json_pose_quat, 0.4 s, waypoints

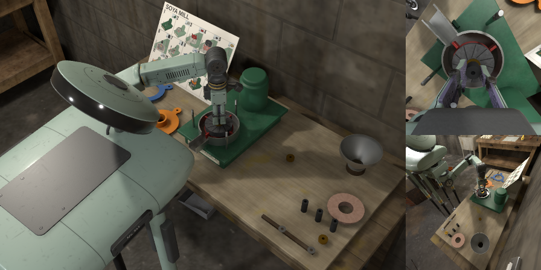R 624 64 160, 0 0 -100, 73 68 0, 27. Base. Camera -303 -647 1285, 53 45 -72, 61 -79 -5
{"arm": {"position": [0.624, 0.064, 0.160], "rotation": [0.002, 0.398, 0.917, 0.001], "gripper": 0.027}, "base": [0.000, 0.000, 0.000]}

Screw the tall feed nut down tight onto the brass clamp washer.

{"arm": {"position": [0.623, 0.065, 0.159], "rotation": [-0.002, 0.774, 0.633, -0.001], "gripper": 0.000}}
